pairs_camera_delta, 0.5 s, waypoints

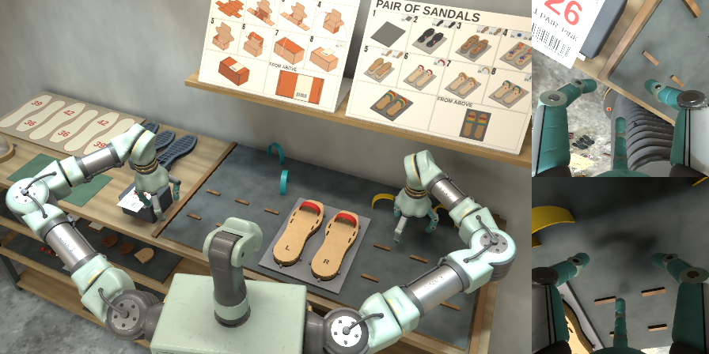R 410 144 1384, 7 71 71, 35 64 -68, 97, tips 0 -57 146, 49 29 147, -49 28 147. L -298 81 1374, 10 71 70, 76 -51 41, 77, tips 0 47 146, 40 -23 147, -40 -23 147. Base. Camera 1076, -2 -76 -65

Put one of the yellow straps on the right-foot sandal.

R: position x=+109 y=-21 z=+27 rotation rx=-0.7 ry=+6.3 rz=+5.6 grip=+1 thumb thumb_x=+0 thumb_y=+0 thumb_z=+0 index index_x=+0 index_y=+0 index_z=+0 middle middle_x=+0 middle_y=+0 middle_z=+0 | L: position x=+0 y=+0 z=+0 grip=-1 thumb thumb_x=+0 thumb_y=+0 thumb_z=+0 index index_x=+0 index_y=+0 index_z=+0 middle middle_x=+0 middle_y=-1 middle_z=+0 | base forward=+0 left=+0 turn_left=+0.0
